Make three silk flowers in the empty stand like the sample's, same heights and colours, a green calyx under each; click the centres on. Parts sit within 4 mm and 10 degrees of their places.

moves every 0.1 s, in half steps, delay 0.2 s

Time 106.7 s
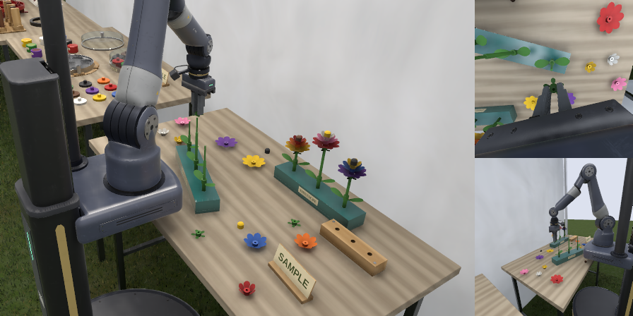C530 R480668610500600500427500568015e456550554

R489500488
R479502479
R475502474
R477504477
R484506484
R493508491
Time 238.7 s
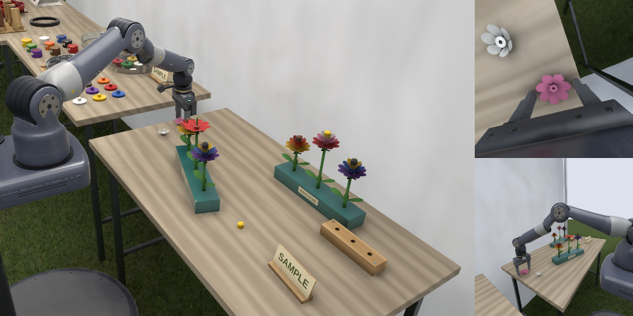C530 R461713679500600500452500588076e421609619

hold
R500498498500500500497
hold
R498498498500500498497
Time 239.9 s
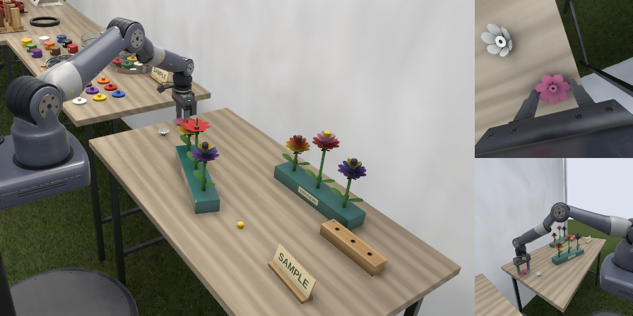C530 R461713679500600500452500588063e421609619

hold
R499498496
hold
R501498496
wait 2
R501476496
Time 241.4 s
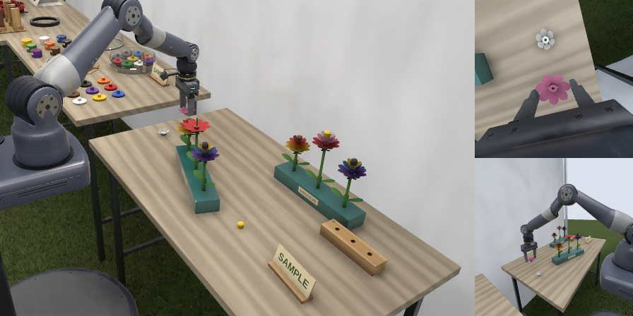C530 R468690659500600501452500588063e421585604

R530448411
R530448411
R530448409
R530450409498498500500
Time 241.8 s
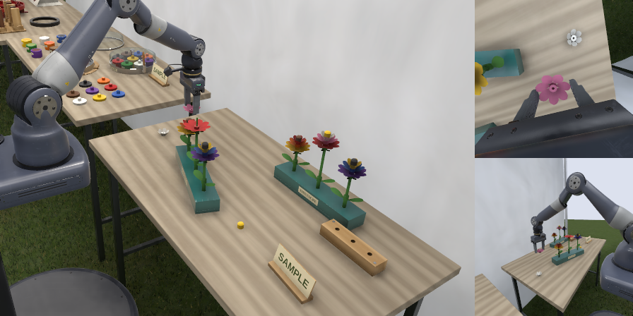C530 R474679640500600501451499587063e422573591

R528450411
R528450409
R528450409
R528452409
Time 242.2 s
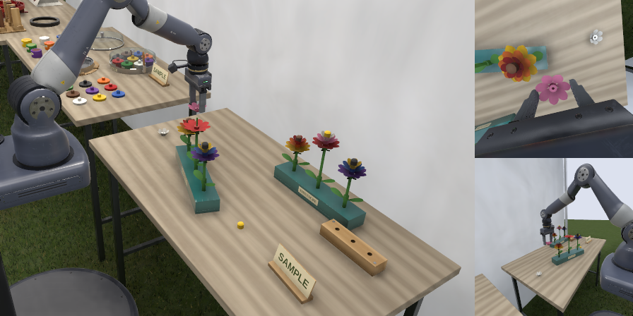C530 R479668620500600500450500587063e420564579

R527452409500498500500
R527452409
R527452409
R527456409498500500500
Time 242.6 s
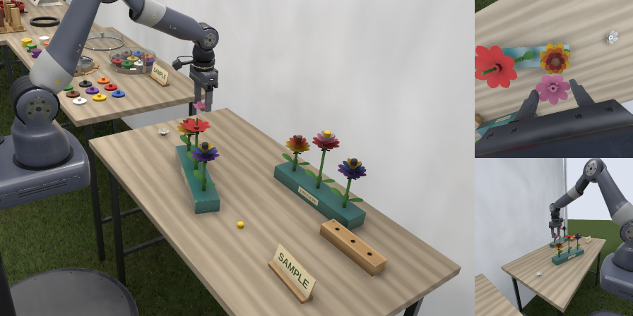C530 R485658601500600501450499586063e418558568

R524462414
R519476432
R513490451
R505498475
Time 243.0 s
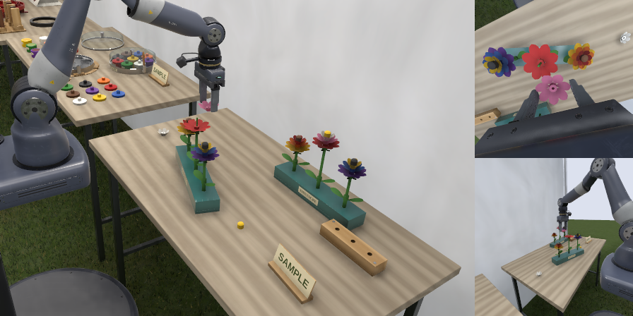C530 R489650583500600501450500586063e416555559

hold
hold
hold
hold
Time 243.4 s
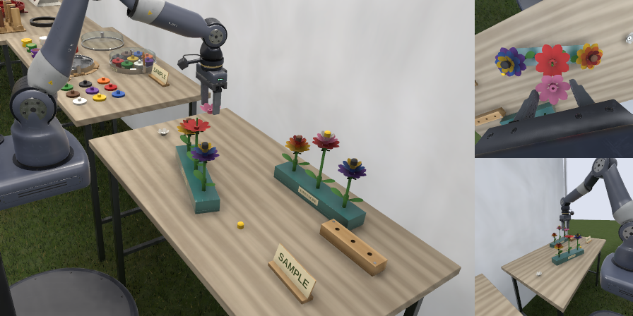C530 R490650580500600500450500586063e416555558

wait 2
R500500502
hold
R498498500
hold
R496498497
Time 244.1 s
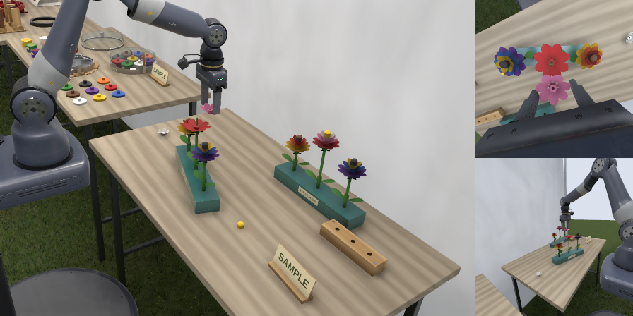C530 R490650580500600500450500586063e417555558

R481500491
R464502485
R456502484
R460504484
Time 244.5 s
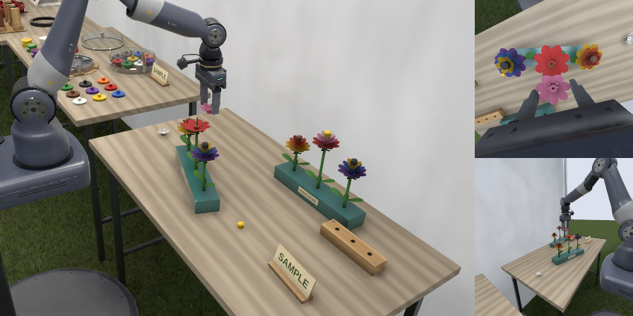C530 R488650579500600500450500586063e414553557

R473506490
R487504494
R494506497
R498510498
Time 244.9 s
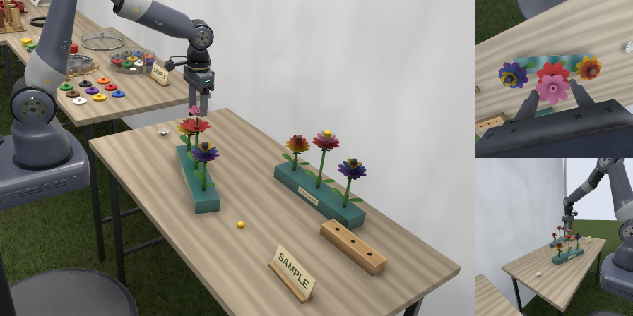C530 R480652577500600500450500586063e409551556

R500512500
R500512500
R498508500
hold
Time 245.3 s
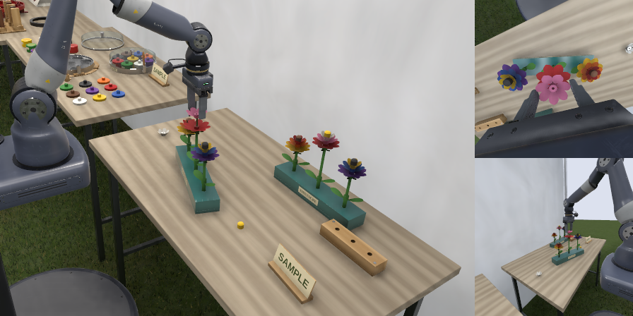C530 R480654577500600500450500586063e410552556

hold
R500510498
R500522498
R498526498
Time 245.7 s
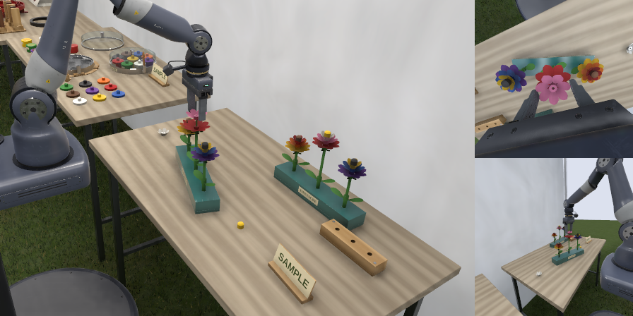C530 R480655577500600500450500586063e411552557

R498522500
R498514500
R500506500500500500508
hold
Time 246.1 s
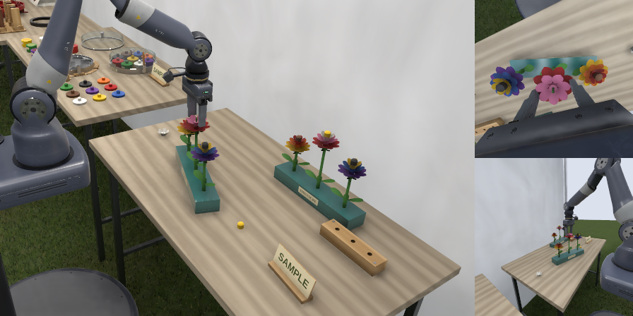C530 R480660577500600500450500586063e413553557

hold
hold
hold
hold
hold
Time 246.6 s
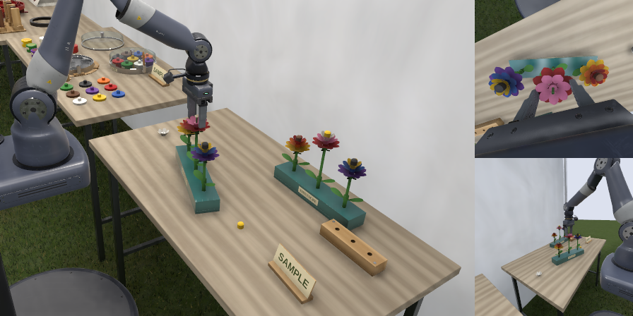C530 R480660577500600500450500586065e413553557

hold
hold
hold
hold
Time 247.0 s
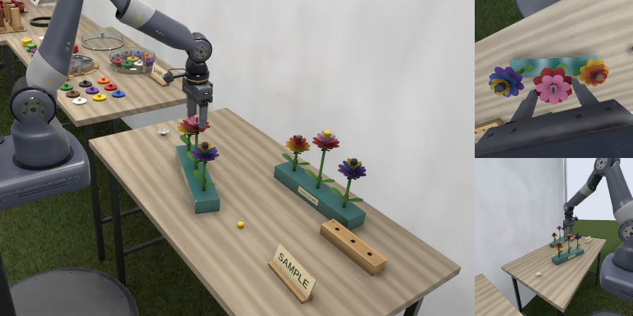C530 R480660577500600500450500586071e413553557

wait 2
R498476498
R498454502500500500497
R489452519
R478466541500500500497
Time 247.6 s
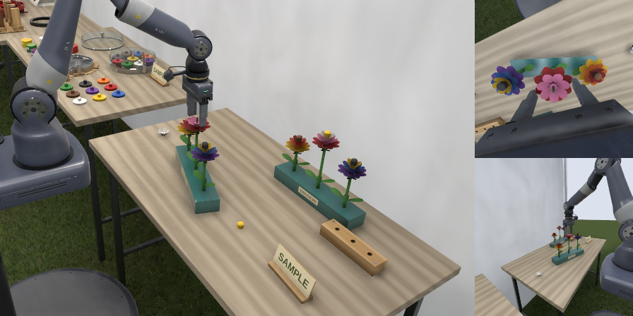C530 R480656577500600500450500586068e411552557

R467488566
R458508583500502500497
R456522589
R456532589502504500497
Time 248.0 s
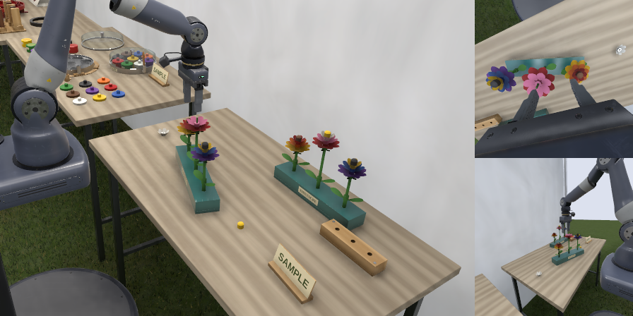C530 R474652591500600500450500587062e407551561

R456540585502504500500
R454546587502504502497
R456548583500504502500
R459550581500504500497
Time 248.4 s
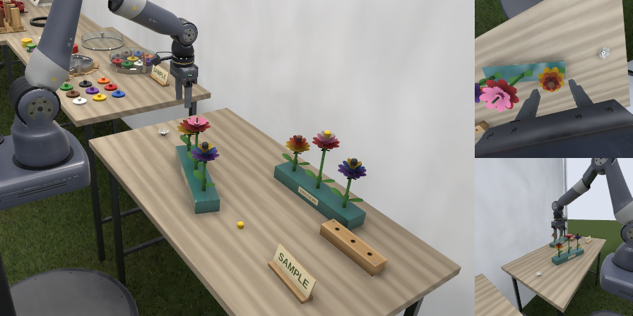C530 R465661610500600500453500588056e408554570

R459554579502504500500
R459556577502504500497
R460558575502504500500
R460562575502504500500
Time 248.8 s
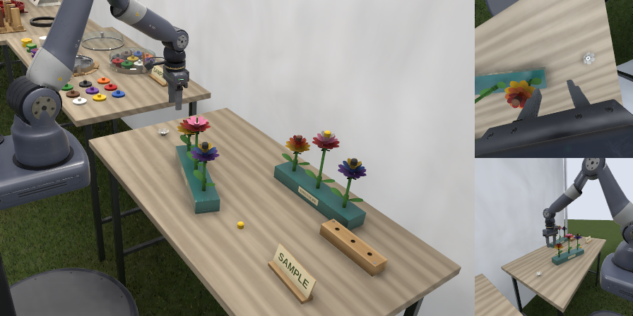C530 R457673628500600499455500590050e410560583

R462566572502504500500
R463568566
R463572562500502500500
R468572556500502500497
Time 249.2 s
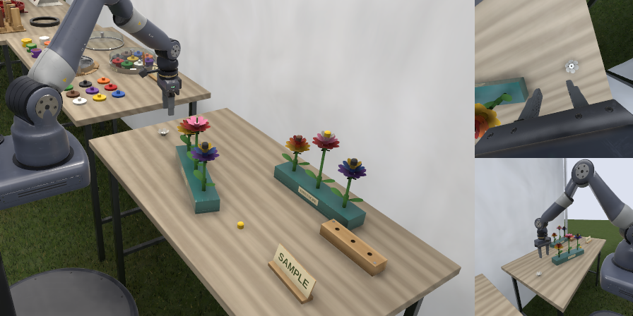C530 R449687644500600500458500591050e412569596

R477564539
R487550522
R493528509
hold
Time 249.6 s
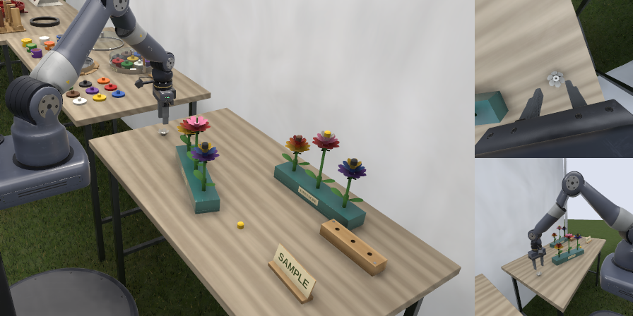C530 R444702654500600499459501591047e413580607

hold
hold
hold
hold
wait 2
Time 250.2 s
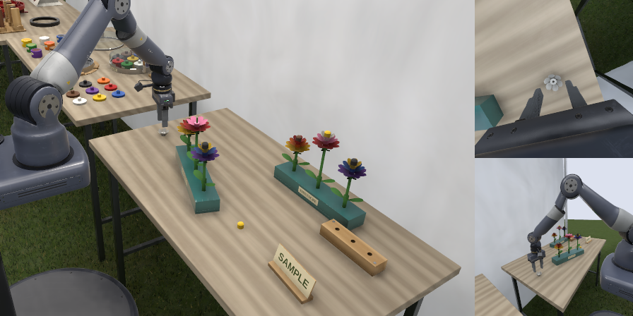C530 R444703655500600500458500591047e413581607

R501496496
hold
R501498496
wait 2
R500516498
R502532498502500500500
R502536498
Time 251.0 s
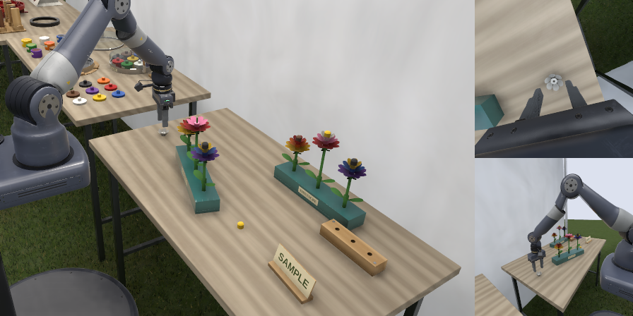C530 R444703654500600500458500591047e413581608

R500530498
R500522498
R500514498
R500506498
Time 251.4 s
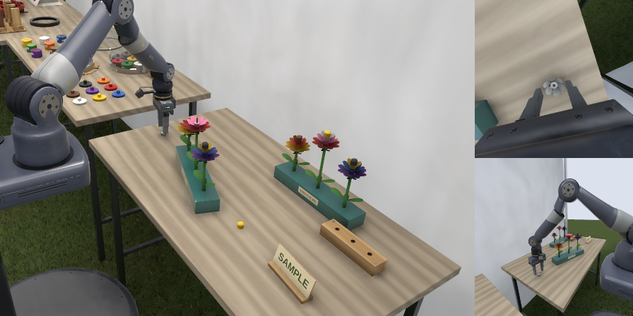C530 R445711654499600500458500591047e415586610

hold
hold
R500498498500500498497
hold
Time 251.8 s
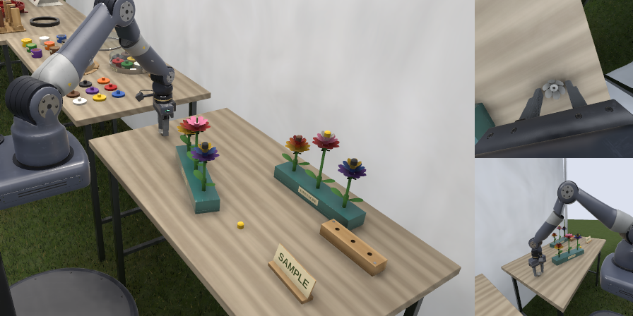C530 R445712654500600500458500591047e415587610

R498498498500500500497
hold
R500500498500500500497
hold
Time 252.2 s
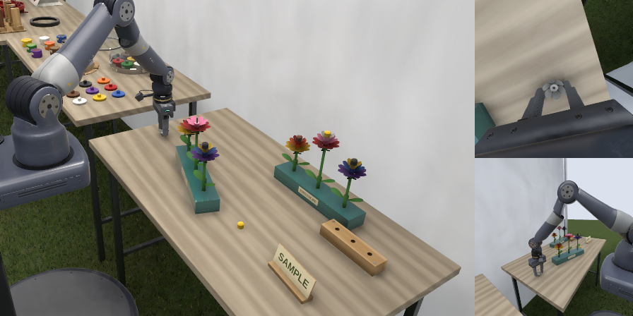C530 R445712654500600500458500591040e415587610

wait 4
R501474496
R503448494502498500500
R510424483502496500500
R518414468500494500500
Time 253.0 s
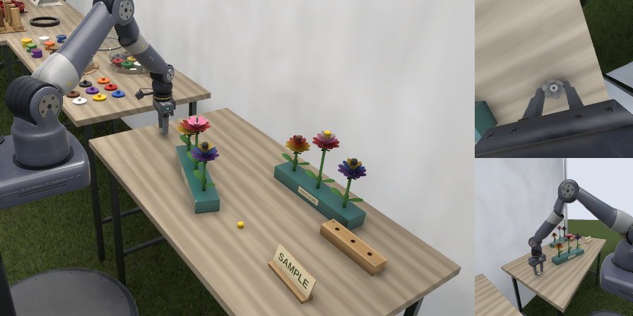C530 R445707654500600501458500591040e414583608

R531412454500492500500
R538420443500490500500
R541430437498488500500
R546434432498488500500
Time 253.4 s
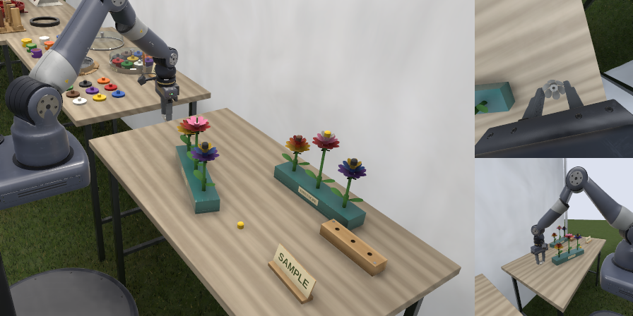C530 R451689645500600501453499588040e413571597

R546440428500488500500
R548440426500488500500
R546444426500488500500
R547446424500488500500
